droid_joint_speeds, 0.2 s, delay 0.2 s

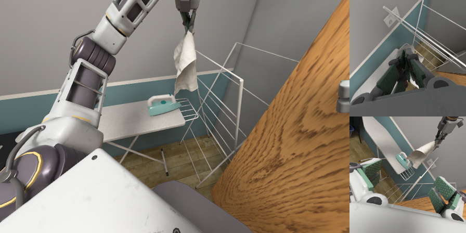R joints 19 134 16 131 15 39 -83, 390 -76 1427, 31 84 -45, 91 -13 39, 112. L joints 108 47 -64 85 -111 107 45, 657 339 1437, 56 16 -81, 28 -96 0, 2. Torso joints 403. Camera 95 46 1494, 61 40 -68, 55 -84 0

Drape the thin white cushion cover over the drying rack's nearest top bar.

[0.00, 0.00, 0.00, 0.00, 0.00, 0.00, 0.00, 0.00, 0.00, -0.05, -0.01, 0.00, -0.01, 0.01, 0.05, 1.00, 0.000]
